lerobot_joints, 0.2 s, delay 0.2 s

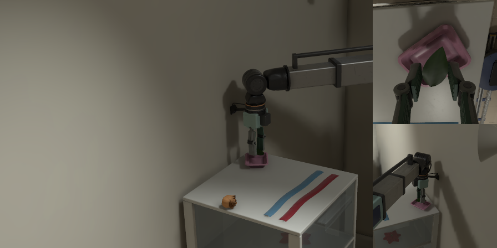R joints 47 89 129 129 0 -89 44, 539 -527 936, 0 0 -100, -100 3 0, 35. Torso joints 687. Camera 2010 374 1708, -73 -59 -36, -60 79 -7
{"j1.pos": 47.2, "j2.pos": 89.0, "j3.pos": 129.4, "j4.pos": 129.4, "j5.pos": 0.2, "j6.pos": -89.0, "j7.pos": 44.4, "grip.pos": 36, "t1.pos": 686.9}

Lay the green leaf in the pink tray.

{"j1.pos": 47.1, "j2.pos": 87.3, "j3.pos": 131.1, "j4.pos": 131.1, "j5.pos": 0.1, "j6.pos": -87.5, "j7.pos": 44.5, "grip.pos": 36, "t1.pos": 686.9}
